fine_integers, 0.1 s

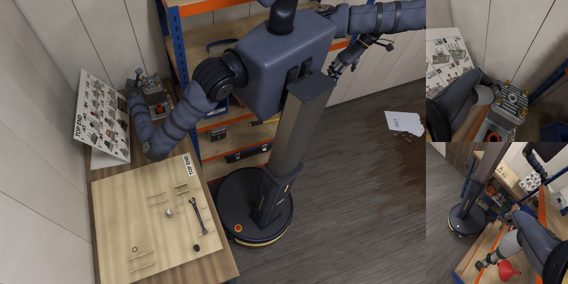R 20 -465 243, 0 0 -100, 13 99 0, 96, tips 15 -12 123, 21 106 124, 4 106 125, -13 107 122, -28 104 102. L 595 299 193, 33 -67 -66, -90 -43 -2, 0, tips 33 -68 107, 18 -46 121, 7 -45 63, -10 -43 56, -23 -42 51. Base. Camera -420 559 1135, 47 -30 -83, -58 -81 -4
1956,-46538,24267,-2067,-31316,-36,9600,1497,-1198,12308,2110,10568,12423,397,10621,12529,-1253,10671,12162,-2810,10439,10221,59460,29901,19303,21308,-13623,9754,0,3304,-6796,10748,1794,-4551,12137,709,-4545,6325,-1013,-4346,5583,-2320,-4188,5132,0,0,0

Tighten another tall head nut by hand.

1802,-46618,24248,-2069,-31328,-57,9600,1493,-1193,12310,2112,10562,12425,393,10616,12531,-1256,10666,12164,-2812,10435,10223,58796,29495,18553,21299,-13638,9503,0,1804,-4496,12048,1794,-4451,11937,609,-4445,6825,-1013,-4146,6083,-2220,-4088,5432,-22,0,1
